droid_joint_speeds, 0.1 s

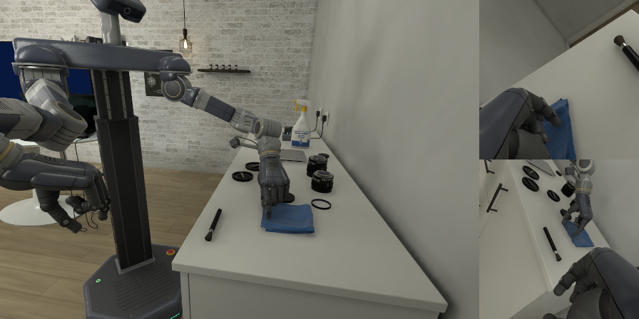R joints -1 78 46 31 1 -114 -101, 618 -166 120, -1 18 -98, -7 98 18, 13, tips 15 27 124, 15 67 126, 7 44 74, -10 40 66, -22 39 60. L joints 50 66 -79 71 76 -50 -18, 628 236 19, 9 -6 -99, -84 53 -11, 36, tips 15 -12 124, 15 -81 125, 6 -44 74, -10 -40 66, -21 -39 59. Torso joints 548. Camera 1041 -164 346, -77 56 -31, 58 81 3

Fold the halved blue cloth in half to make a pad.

[0.00, 0.00, 0.00, 0.01, 0.00, -0.01, 0.00, 0.87, 0.000, 0.000, 0.000, 0.000, 0.000, 0.000, 0.000, 0.000, 0.000, 0.000, 0.000, 0.000, 0.000, 0.000, 0.000, -0.07, 0.01, 0.02, -0.08, 0.01, 0.01, -0.02, 0.53, 0.000, 0.090, 0.000, 0.000, -0.080, 0.000, 0.000, 0.000, 0.000, 0.000, 0.000, 0.000, 0.000, 0.000, 0.000, 0.000]
